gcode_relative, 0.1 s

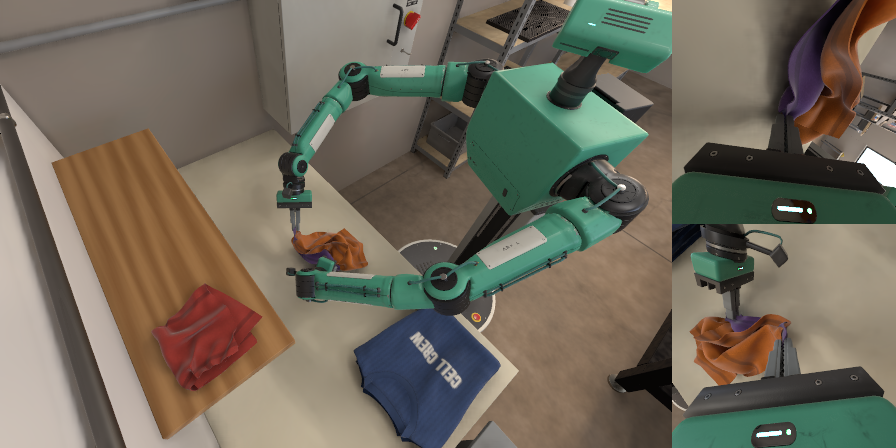R 711 -133 905, 14 52 -84, 97 -26 0, 3. L 620 4 803, -53 -46 -71, -47 -53 70, 2. Base. Camera 818 473 1776, -22 -54 -81, -95 31 5

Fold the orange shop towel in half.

T1 G91 G1 X0.0 Y0.0 Z0.0 A0.0 B0.0 C0.0 S0.5
T2 G91 G1 X-0.2 Y-0.7 Z2.6 A1.2 B-1.3 C0.0 S0.0
